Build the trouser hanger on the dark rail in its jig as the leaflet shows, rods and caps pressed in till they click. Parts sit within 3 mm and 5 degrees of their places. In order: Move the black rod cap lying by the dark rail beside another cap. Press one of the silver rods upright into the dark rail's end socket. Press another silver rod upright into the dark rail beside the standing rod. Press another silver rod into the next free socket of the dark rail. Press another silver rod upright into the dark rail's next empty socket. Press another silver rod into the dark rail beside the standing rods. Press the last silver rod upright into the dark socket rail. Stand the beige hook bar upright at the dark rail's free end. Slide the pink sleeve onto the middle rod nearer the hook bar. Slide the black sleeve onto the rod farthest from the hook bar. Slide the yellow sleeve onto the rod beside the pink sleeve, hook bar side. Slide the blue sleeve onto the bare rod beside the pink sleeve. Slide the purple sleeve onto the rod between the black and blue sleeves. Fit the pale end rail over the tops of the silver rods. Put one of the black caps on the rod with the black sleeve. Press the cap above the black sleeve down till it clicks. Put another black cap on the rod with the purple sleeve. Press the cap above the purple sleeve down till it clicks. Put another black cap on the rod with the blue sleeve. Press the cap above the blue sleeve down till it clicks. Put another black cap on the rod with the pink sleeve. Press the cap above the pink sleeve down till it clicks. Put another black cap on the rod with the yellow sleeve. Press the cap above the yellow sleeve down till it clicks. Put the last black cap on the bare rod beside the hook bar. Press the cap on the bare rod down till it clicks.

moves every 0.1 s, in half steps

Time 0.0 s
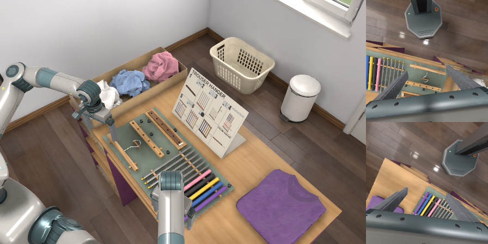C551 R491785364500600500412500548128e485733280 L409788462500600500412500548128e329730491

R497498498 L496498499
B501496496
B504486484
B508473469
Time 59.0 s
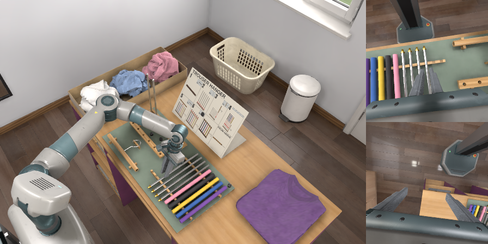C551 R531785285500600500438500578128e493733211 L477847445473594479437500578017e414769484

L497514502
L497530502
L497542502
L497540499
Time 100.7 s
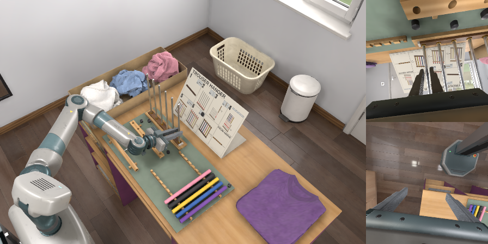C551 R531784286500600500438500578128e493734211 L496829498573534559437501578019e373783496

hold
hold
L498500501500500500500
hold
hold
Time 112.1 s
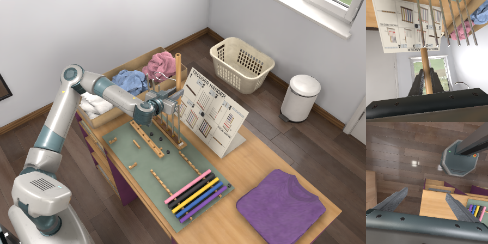C551 R531785286500600500438500578128e493734211 L496754498549534580415500552021e389729487

hold
hold
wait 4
L494498501
hold
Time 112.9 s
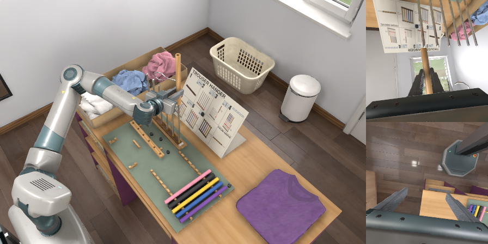C551 R531785285500600500438500578128e493734211 L495754498549535580415500552021e389729487

hold
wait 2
L497500502
L497506502
L498518504
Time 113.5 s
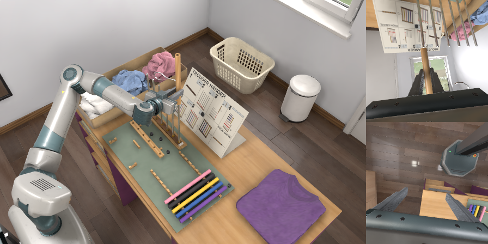C551 R531785285500600500438500578128e493734211 L495754498549535580415500552021e388729487

L497530502e506512503
L497550502e509518504
L497570499
L497594499500500500500
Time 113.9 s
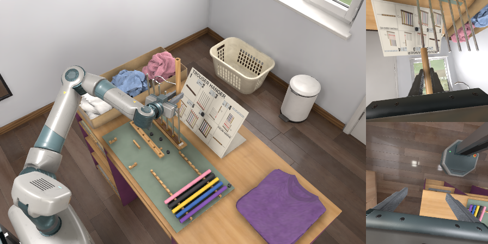C551 R531785285500600500438500578128e494734211 L495762499549534580415500552021e389732488

L497612499
L497626499e521566513
L496632500e522568510
L497632499e524572509
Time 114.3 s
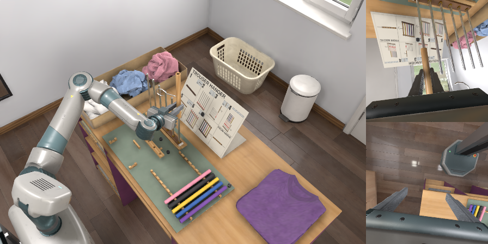C551 R531785286500600500438500578128e493734211 L495782499549534580415500552021e392743490

L496632498e524578509
L496632498e525580507
L496632498e524578502
L497632499e523578501
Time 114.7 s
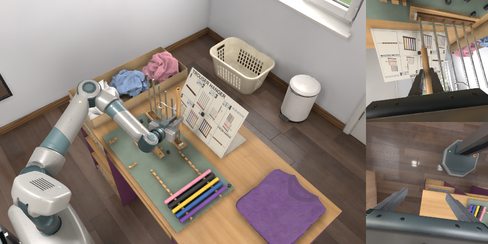C551 R531785286500600500438500578128e494734211 L495805498549534580414500552021e396756491

L497626499e521578497
L497610499e518570499
L495594498e516558496
L497566499
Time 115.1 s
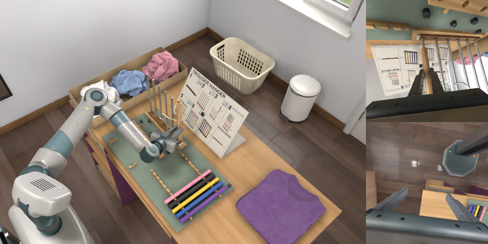C551 R531784286500600500437500578128e493734211 L495824498549534580415500552021e400767491

L496550500
L497528499
L497512499
hold
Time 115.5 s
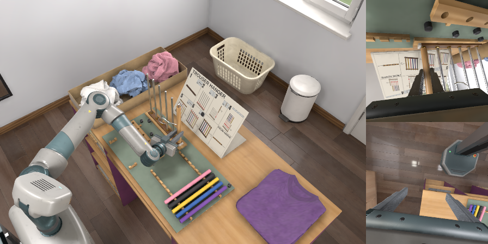C551 R531785286500600500438500578128e493734211 L495831498549534580415500552021e401772491

hold
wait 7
L497498499500500500512
hold
hold
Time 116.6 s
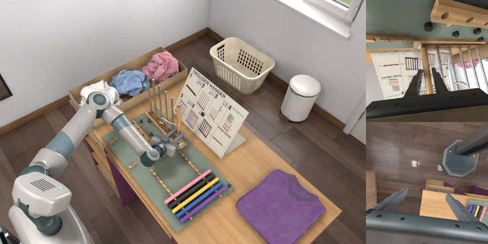C551 R531785285500600500438500578128e493734211 L495831498549534580415500552033e401772490

L497498499
hold
hold
L486496483e503498498
L474492462e504492500
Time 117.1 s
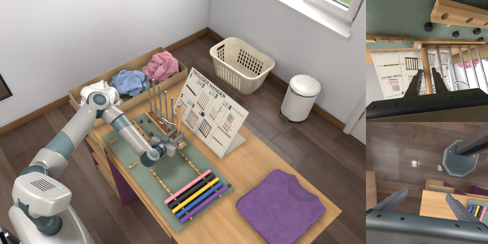C551 R531785286500600500438500578128e493734211 L495831498549534580415500552033e401772490

L462476441497506506500
L459460436496512514500
L468434452494522522500
L479420475491528528500e443406516
